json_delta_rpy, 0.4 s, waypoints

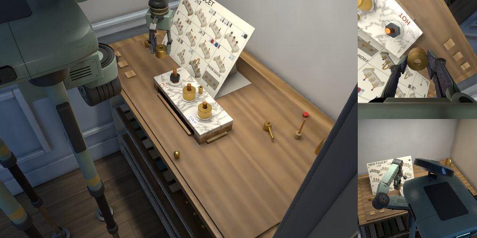R 513 134 169, 0 1 -100, -71 71 1, 45. Base. Camera 80 -755 838, 34 59 -73, 87 -50 0

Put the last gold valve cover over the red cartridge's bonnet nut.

{"arm": {"position": {"x": 6.9, "y": -84.1, "z": 11.1}, "rotation": {"roll": -0.5, "pitch": 0.0, "yaw": 0.0}, "grip": 0.30}, "base": {"forward": 0.0, "left": -0.2, "turn_left": 0.0}}
